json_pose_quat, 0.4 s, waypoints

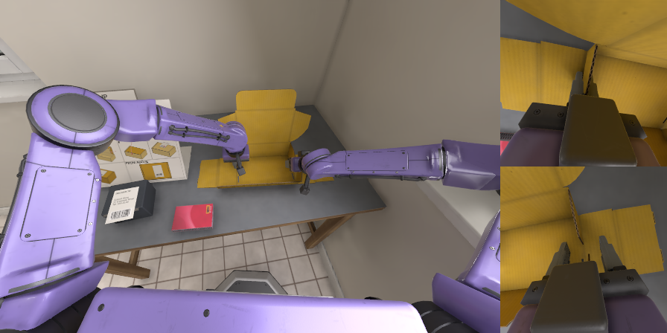R 559 -164 43, 64 7 -76, 11 -99 0, 58. L 565 74 18, 25 3 -97, 11 -99 0, 7. Base. Camera 123 3 565, 62 2 -78, 4 -100 0
{"right": {"position": [0.559, -0.164, 0.043], "rotation": [0.019, -0.937, -0.051, -0.344], "gripper": 0.058}, "left": {"position": [0.565, 0.074, 0.018], "rotation": [0.007, -0.990, -0.055, -0.126], "gripper": 0.007}, "base": [0.000, 0.000, 0.000]}

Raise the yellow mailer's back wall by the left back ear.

{"right": {"position": [0.582, -0.159, 0.032], "rotation": [0.018, -0.939, -0.048, -0.341], "gripper": 0.026}, "left": {"position": [0.566, 0.075, 0.012], "rotation": [0.008, -0.991, -0.055, -0.121], "gripper": 0.006}}
